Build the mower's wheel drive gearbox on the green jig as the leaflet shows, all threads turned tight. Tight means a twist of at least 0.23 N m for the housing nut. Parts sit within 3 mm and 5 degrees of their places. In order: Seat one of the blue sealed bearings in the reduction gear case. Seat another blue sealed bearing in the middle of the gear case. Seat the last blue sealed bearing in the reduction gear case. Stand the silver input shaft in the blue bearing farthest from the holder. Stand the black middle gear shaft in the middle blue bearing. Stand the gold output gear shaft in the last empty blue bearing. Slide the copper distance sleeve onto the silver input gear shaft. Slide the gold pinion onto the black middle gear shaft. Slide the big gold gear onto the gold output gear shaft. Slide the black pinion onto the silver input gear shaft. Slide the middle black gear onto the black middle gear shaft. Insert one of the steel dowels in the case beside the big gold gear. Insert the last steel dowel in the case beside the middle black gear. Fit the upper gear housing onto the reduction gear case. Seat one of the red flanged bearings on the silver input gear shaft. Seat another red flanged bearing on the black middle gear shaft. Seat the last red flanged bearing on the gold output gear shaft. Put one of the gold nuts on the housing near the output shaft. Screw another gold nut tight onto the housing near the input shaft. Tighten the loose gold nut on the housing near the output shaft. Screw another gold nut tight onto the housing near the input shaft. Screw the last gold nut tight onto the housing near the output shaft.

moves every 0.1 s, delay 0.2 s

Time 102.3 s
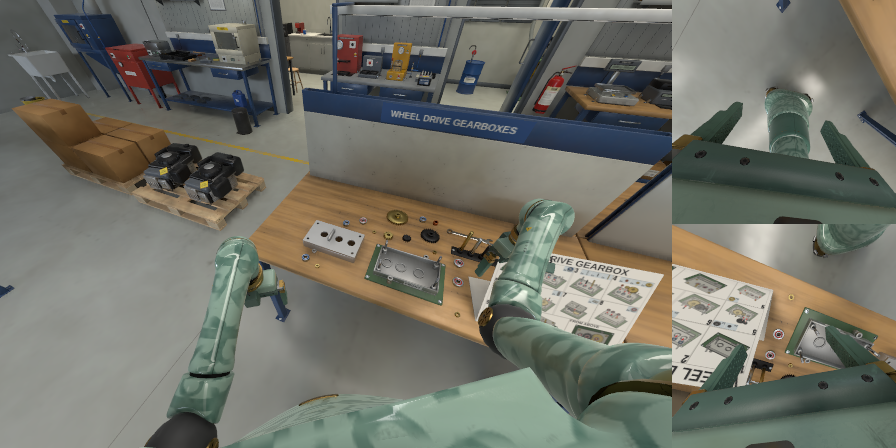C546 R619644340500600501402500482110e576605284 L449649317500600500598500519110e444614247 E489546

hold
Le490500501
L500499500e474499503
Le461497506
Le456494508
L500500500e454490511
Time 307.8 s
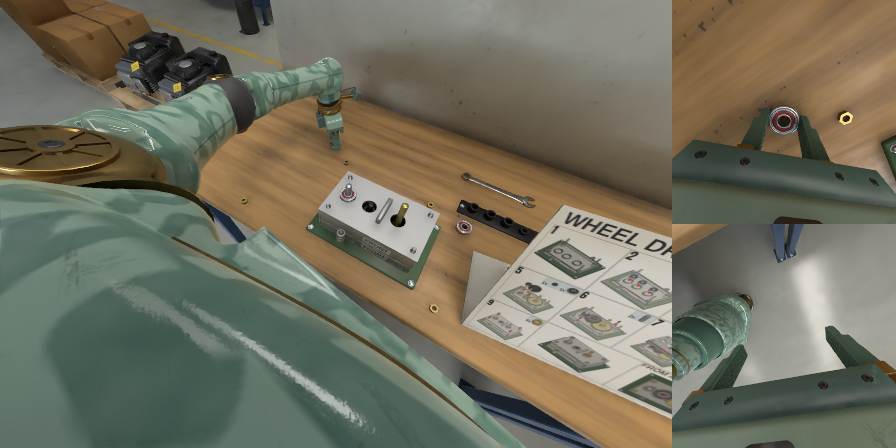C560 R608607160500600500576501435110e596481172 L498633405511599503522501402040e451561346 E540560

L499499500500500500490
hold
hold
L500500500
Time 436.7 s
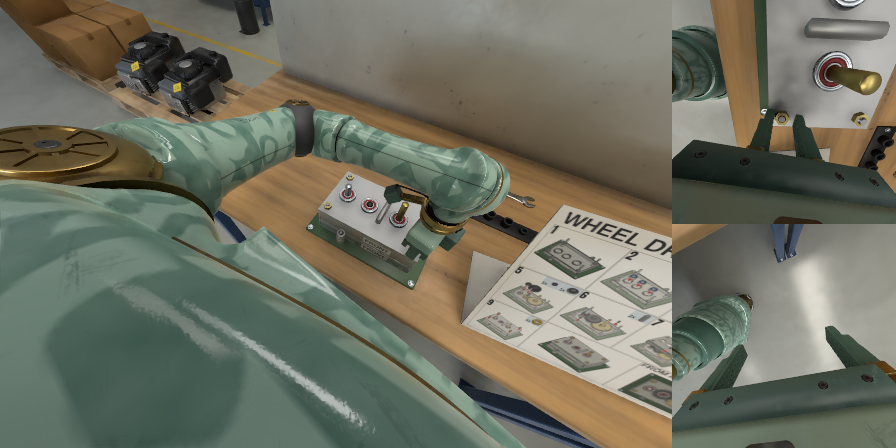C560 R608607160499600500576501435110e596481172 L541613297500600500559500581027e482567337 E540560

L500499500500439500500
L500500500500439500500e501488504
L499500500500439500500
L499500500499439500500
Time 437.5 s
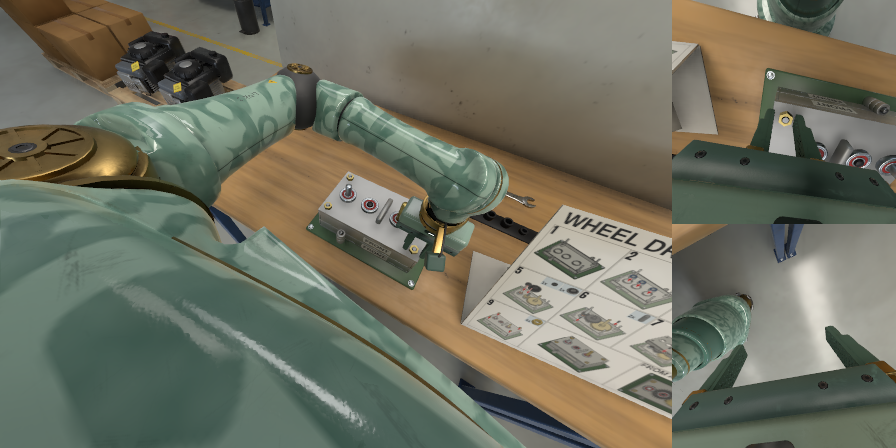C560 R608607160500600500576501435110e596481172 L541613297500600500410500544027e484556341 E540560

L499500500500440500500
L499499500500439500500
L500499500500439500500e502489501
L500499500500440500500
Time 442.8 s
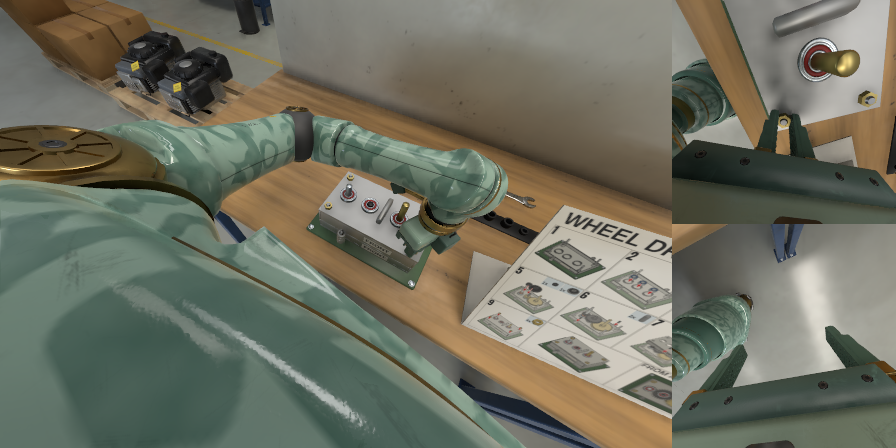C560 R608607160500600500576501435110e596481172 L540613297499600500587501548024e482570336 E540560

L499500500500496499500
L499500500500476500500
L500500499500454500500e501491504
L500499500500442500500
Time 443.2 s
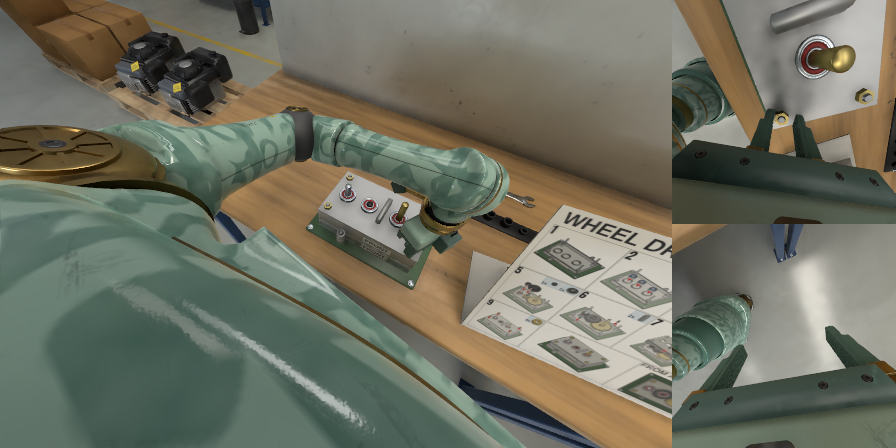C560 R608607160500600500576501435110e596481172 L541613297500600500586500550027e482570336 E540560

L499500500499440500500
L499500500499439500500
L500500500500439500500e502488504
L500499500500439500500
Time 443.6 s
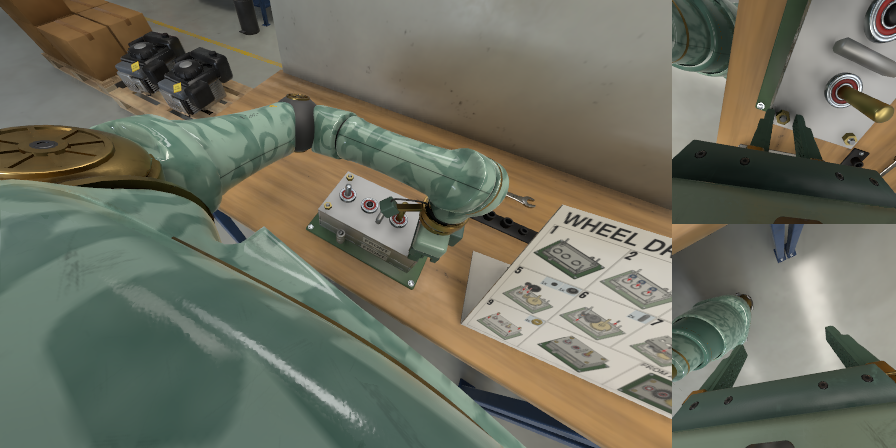C560 R608607160499600500576501435110e596481172 L541613297500600500530500595027e482565338 E540560

L500499499500439500500
L499499500500440500500
L499500500500440500500
L499500500499440500500e502489503
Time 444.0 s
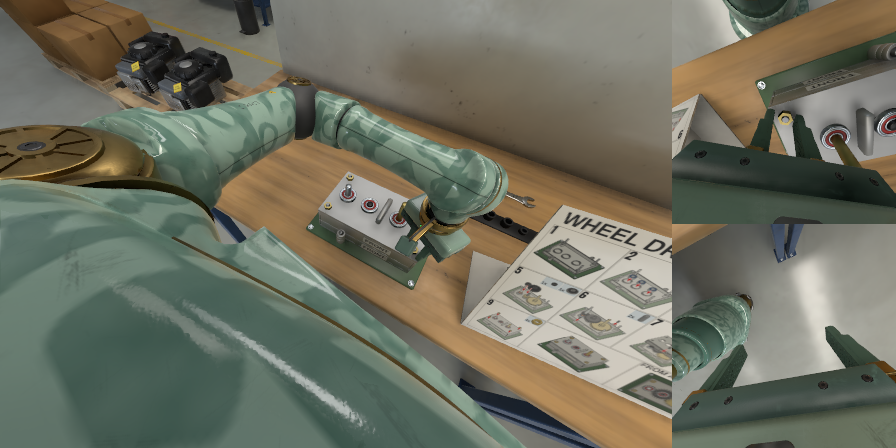C560 R608607160500600500576501435110e596481172 L541613297500600500446500584027e483559340 E540560

L500499500499439500500
L500499500500439500500
L500499500500439500500e503488501
L499500499500439500500
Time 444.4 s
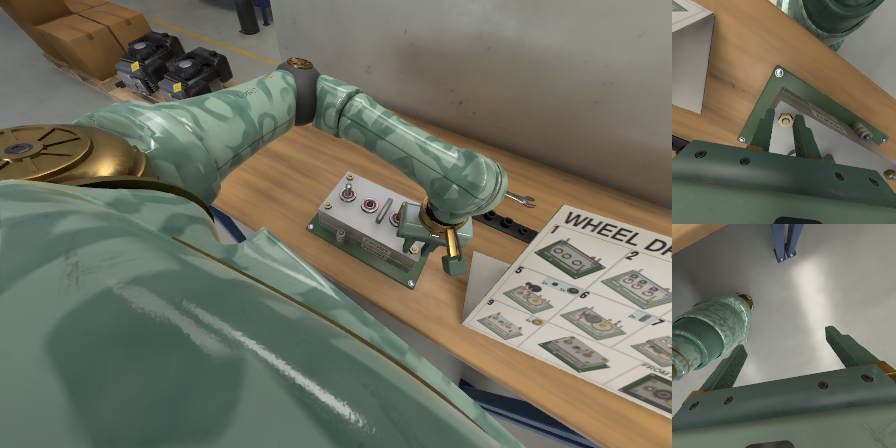C560 R608606160499600500576501435110e596481172 L541613297500600499401500513027e484553341 E540560

L499500500500440500500
L500500500500440500500
L500500500499439500500
L499499500499439500500e502489500
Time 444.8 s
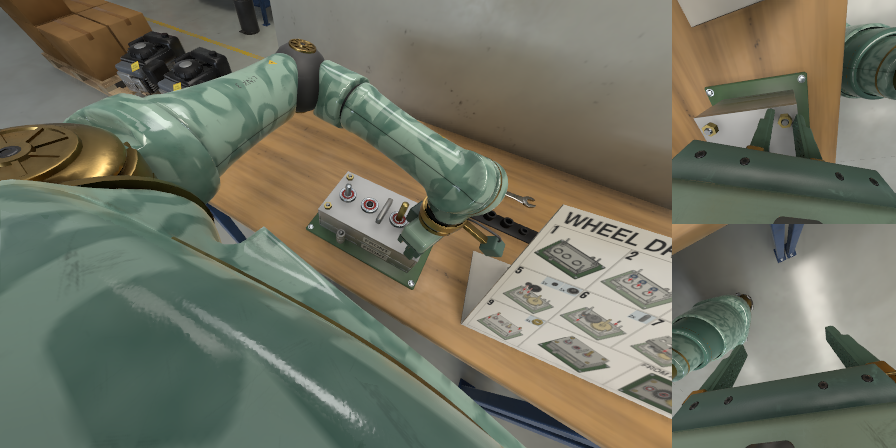C560 R608607160500600500576501435110e596481172 L541613297500600500427500432027e486548342 E540560

L499499500500440500500
L499500499500440500500
L500500500500439500500
L500499500500439500500
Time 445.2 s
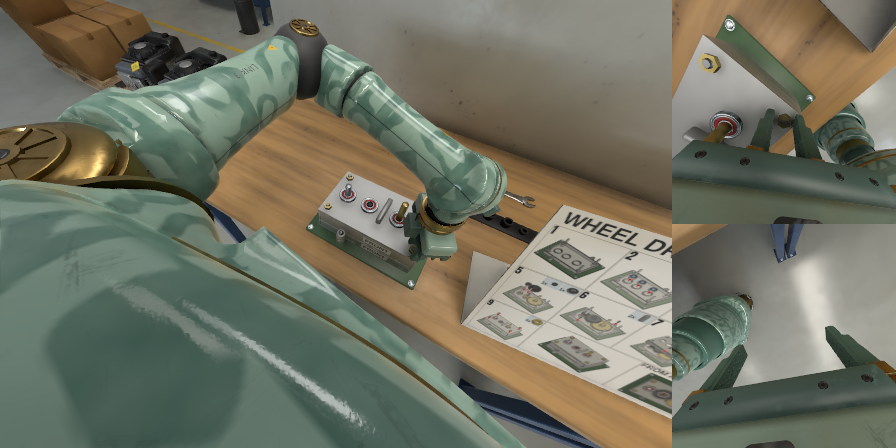C560 R608607160500600500576501435110e596481172 L541613297500600500505500400027e487542342 E540560

L499499500500443500500e503490499
L499500500500463500500
hold
hold
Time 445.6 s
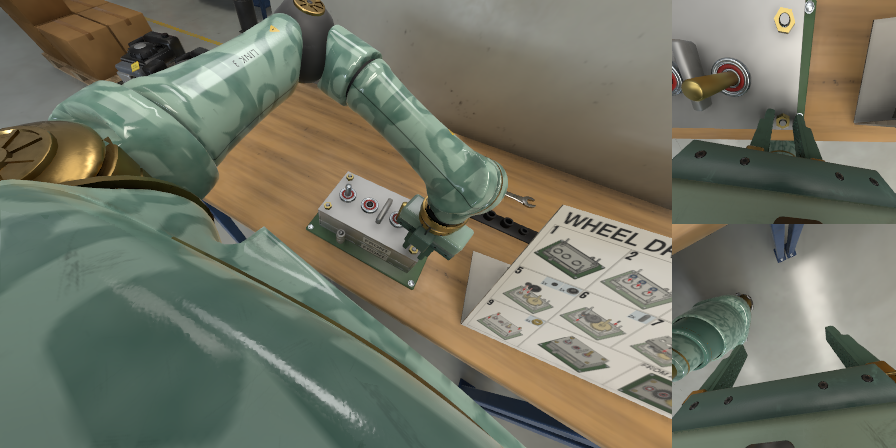C560 R608607160499600500576501435110e596481172 L541613297500600500578500438027e488536341 E540560

hold
L500499499500500500473
hold
hold
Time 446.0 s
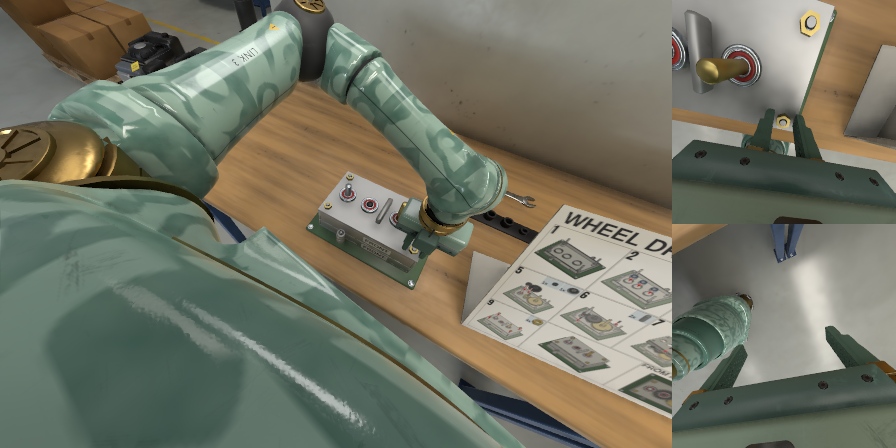C560 R608606160500600500576501435110e596481172 L541613297500600500586500448027e489536341 E540560

hold
L501500499500513499500
L501500499500537500500
L501500499500554500500
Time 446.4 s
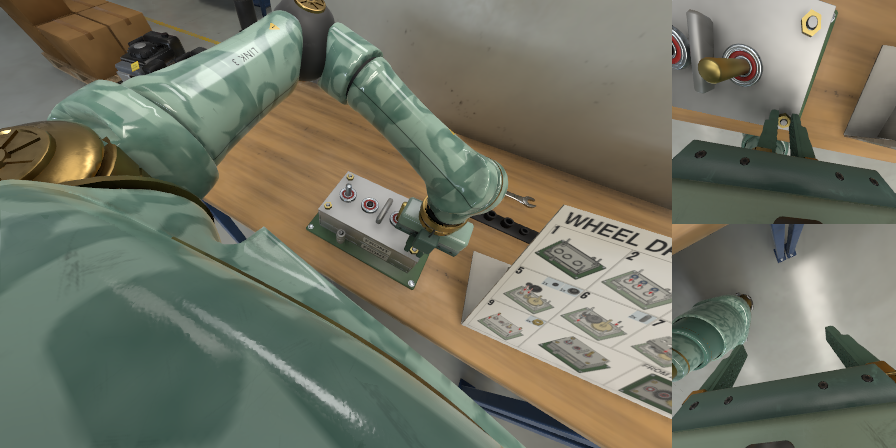C560 R608606160500600500576501435110e596481172 L541613297500600500585500447016e489536341 E540560

L501500500499560500500
L501499500499561500500
L501499500500561500500
L501499500500562499500
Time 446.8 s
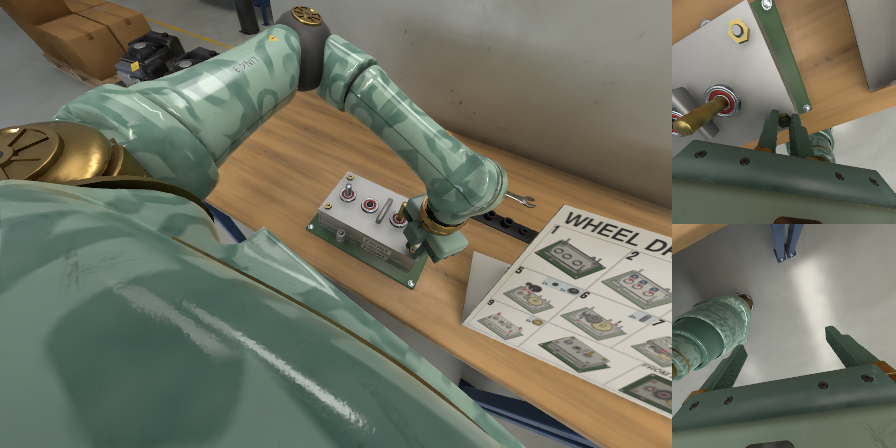C560 R608606160500600500576501435110e596481172 L541613297500600500526500404016e488540342 E540560

L501499500500562500500e495517500
L501499500500561500500
L501499501500561500500
L501499501500561499500
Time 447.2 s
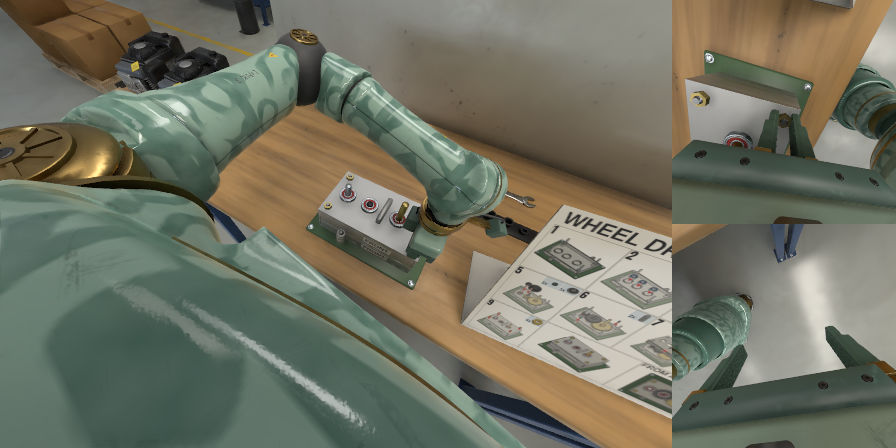C560 R608607160500600500576501435110e596481172 L541613297500600500443500418016e486546342 E540560

L502499501500561499500
L502499501500561499500
L502499501500561499500e496516498
L502499501500562499500
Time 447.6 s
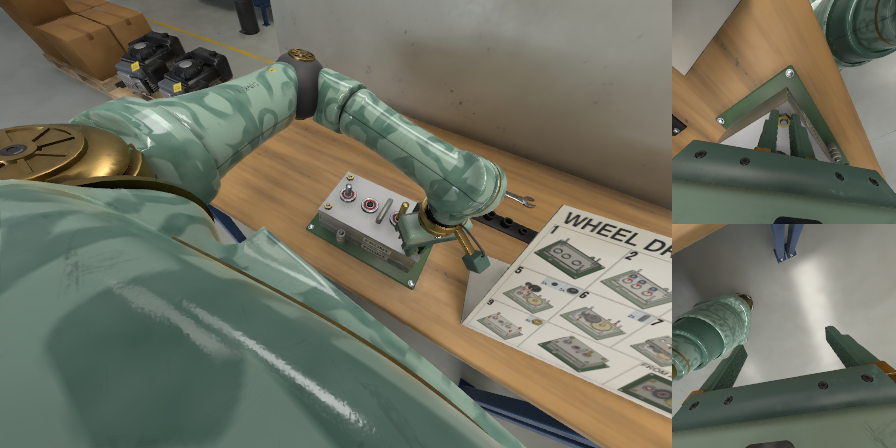C560 R608607160500600500576501435110e596481172 L541613297500600500400500491016e485551342 E540560

L503499501500561499500
L503499501500561499500
L503499501500561499500e497515496
L503499501500562499500
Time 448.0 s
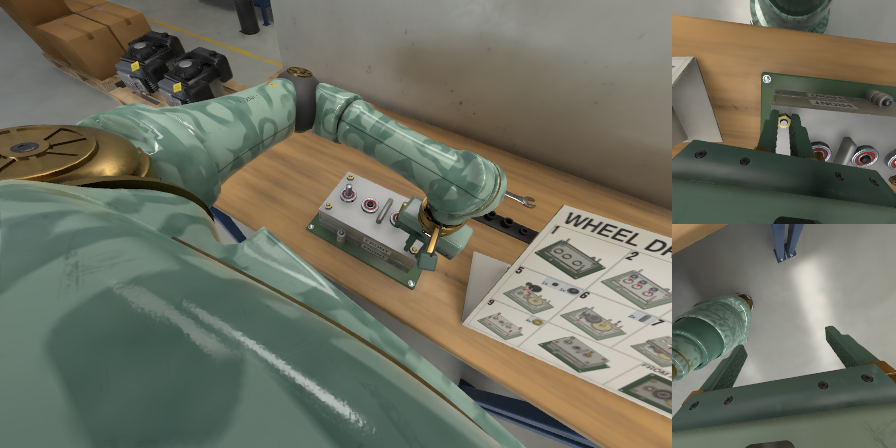C560 R608606160500600500576501435110e596481172 L540613297500600500429500570016e484557341 E540560

L503499501500562499500
L504499501500561499500e498515495
L504499500500561499500e498517494
L504499500500561499500e498516494
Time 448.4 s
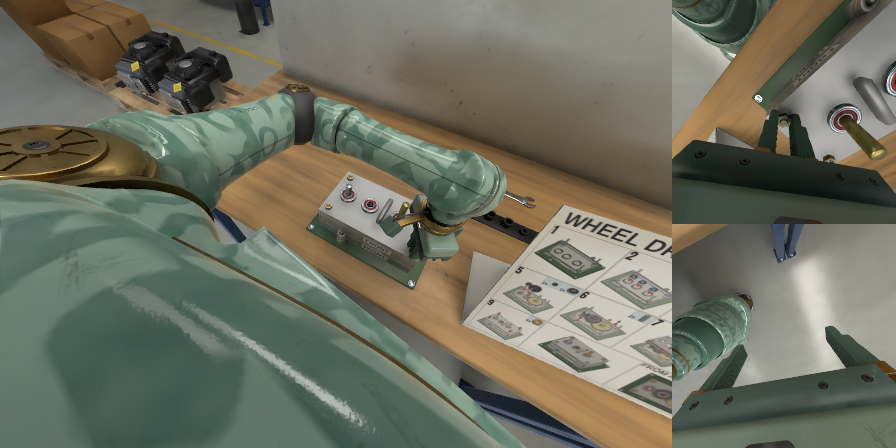C560 R608607160500600500576501435110e597481172 L540614297499600500520501598016e483564339 E540560

L504499500500561499500e498516493
L504499500500548499500
L504499500500525499500
hold
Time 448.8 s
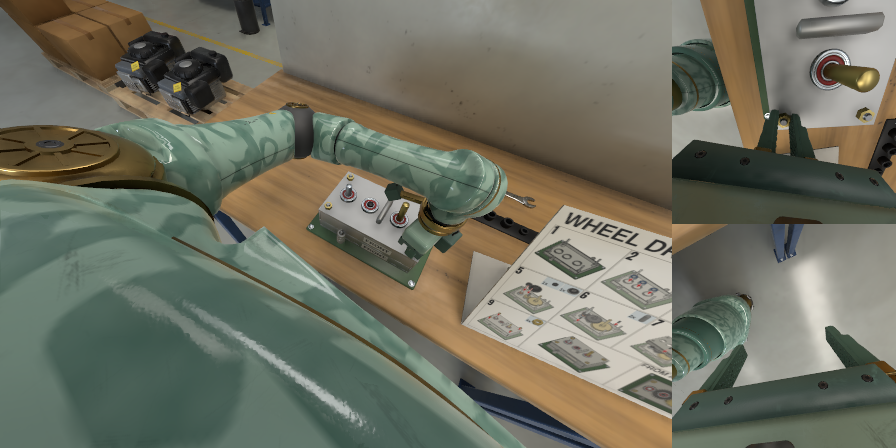C560 R608607160500600500576501435110e596481172 L540614297499600500581501559016e482569337 E540560

hold
L503499500500500499511
hold
hold
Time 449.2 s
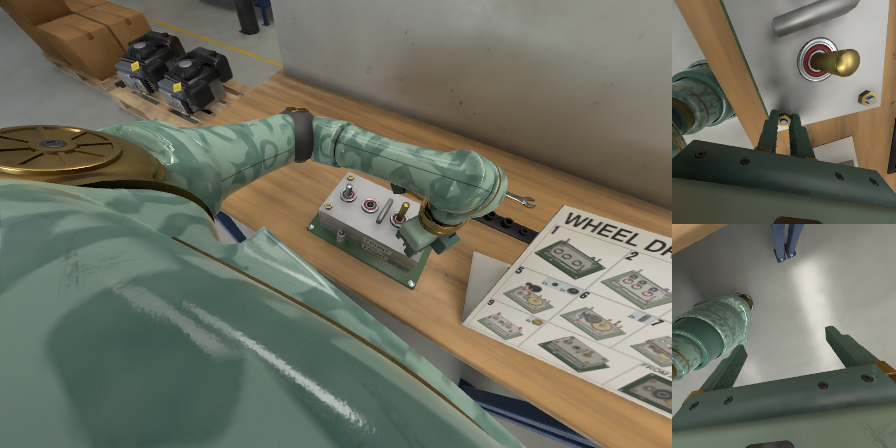C560 R608607160500600500576501435110e597481172 L540614297499600500588501548016e482570336 E540560

hold
L499499499500496499500
L499499500499477500500
L500500500499456500500
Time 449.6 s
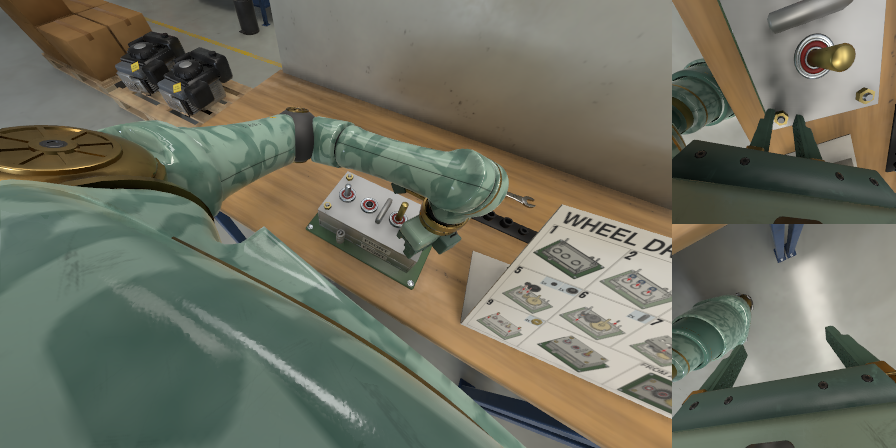C560 R608607160500600500576501435110e596481172 L541613297500600500587500550027e482570336 E540560

L500500500500444500500
L499500500500442500500e502488505
L499499500500442500500
L500500500499442500500
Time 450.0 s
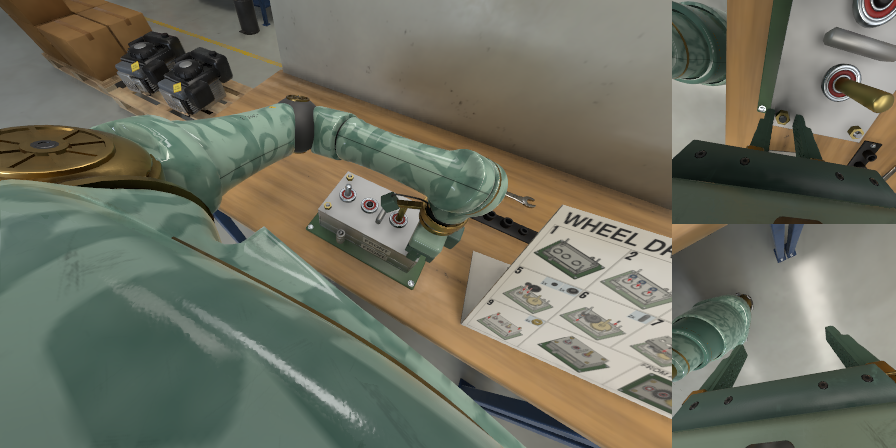C560 R608607160499600500576501435110e596481172 L541614297500600500543500590027e482566338 E540560

L500499500500442500500e502488504
L499500500500442500500
L499500499500442500500
L499500500500442500500
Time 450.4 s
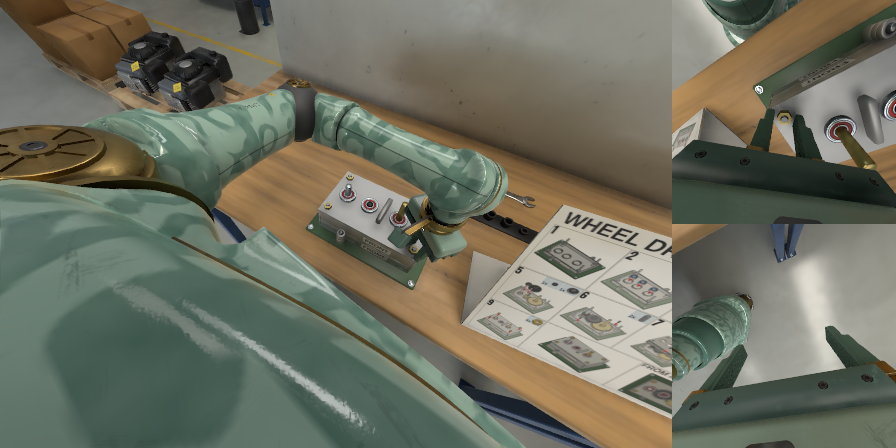C560 R608607160499600500576501435110e596481172 L541613297500600500462500592027e483561340 E540560

L500499500499442500500
L500499500499442500500e501490502
L500500500500441500500
L499500500500442500500
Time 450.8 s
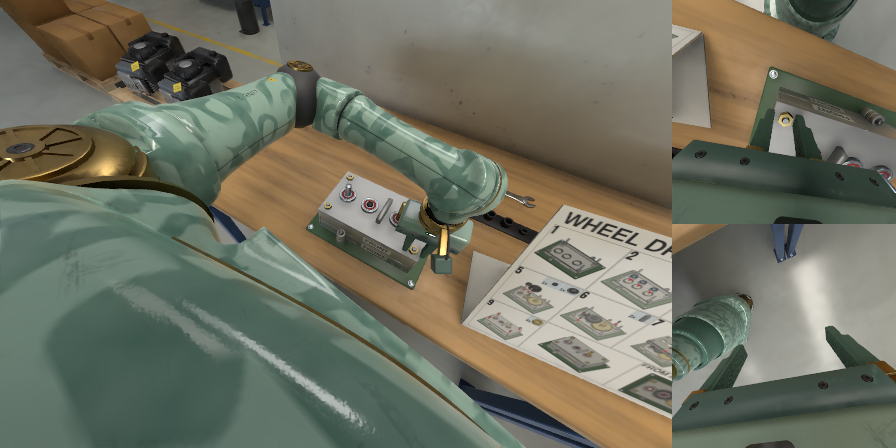C560 R608606160499600500576501435110e596481172 L541613297500600499406501533027e484555341 E540560

L500500500500442500500
L500500499500442500500
L500500499500442500500e503489501
L499500499500442500500
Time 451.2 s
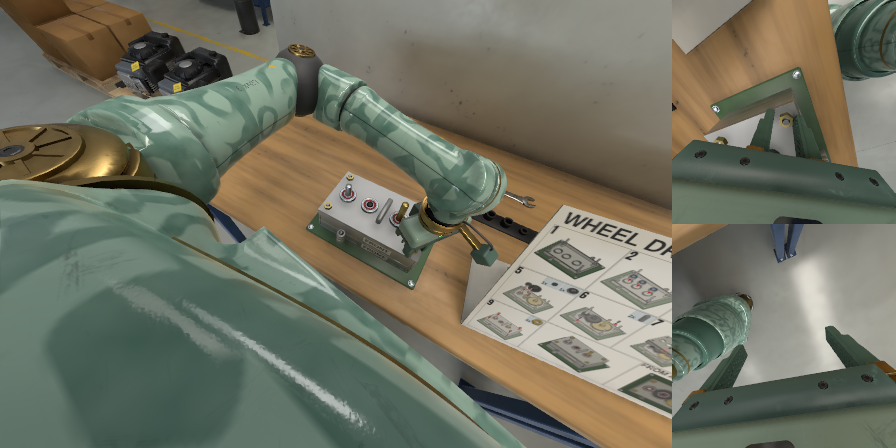C560 R608607160500600500576501435110e596481172 L541613298500600500412500452027e485550342 E540560

L499500500499442500500
L500500500499445500500
L501500500500464500500
hold
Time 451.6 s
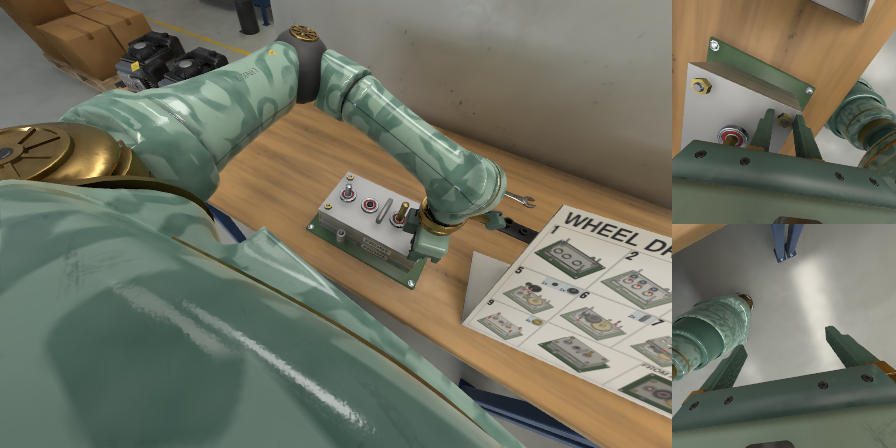C560 R608607160500600500576501435110e596481172 L541613297500600499476500403027e486545342 E540560

hold
hold
L499500500500500500473
hold
hold
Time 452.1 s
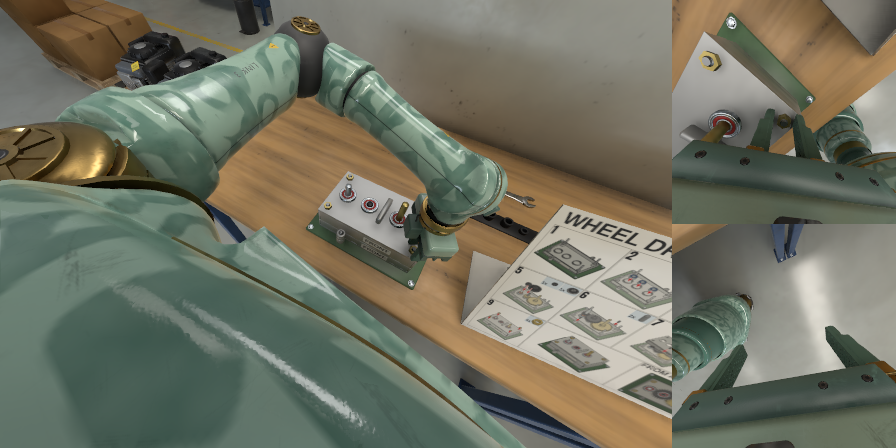C560 R608607160500600500576501435110e596481172 L541613297500600500497500400027e487542342 E540560

hold
L500500500500513500500
L500500500500536500500e497511500
L500500500500552500500
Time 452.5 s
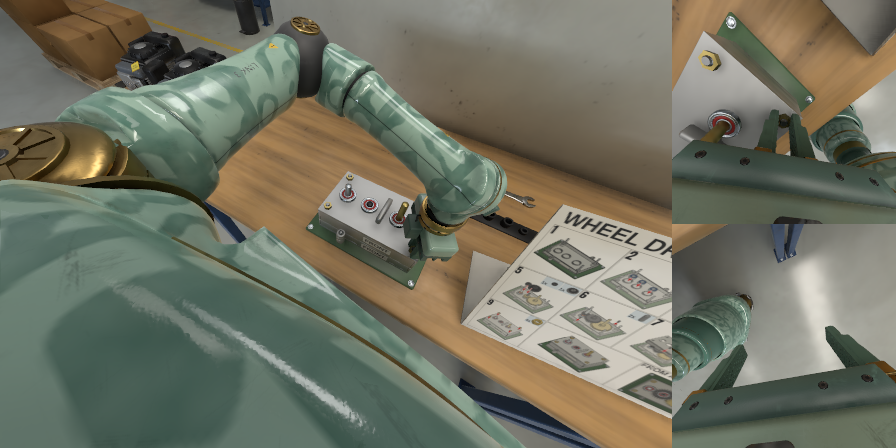C560 R608607160499600500576501435110e596481172 L541613297500600499496499400016e487542342 E540560

L500500501500558500500
L500500501500559500500
L500500501500559500500
L501500502500559500500
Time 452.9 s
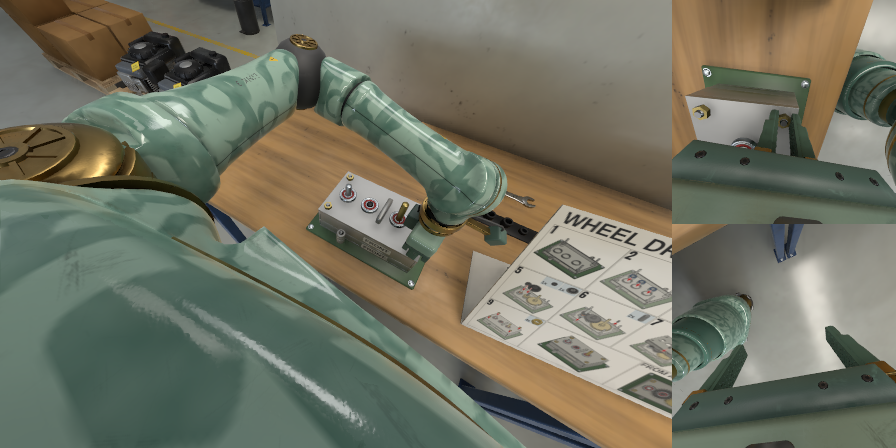C560 R608607160500600500576501435110e596481172 L541614297500600499431500428016e486547342 E540560

L501500502500559499500e496516498
L502500502500559499500
L502500502500559499500
L503500502500559499500
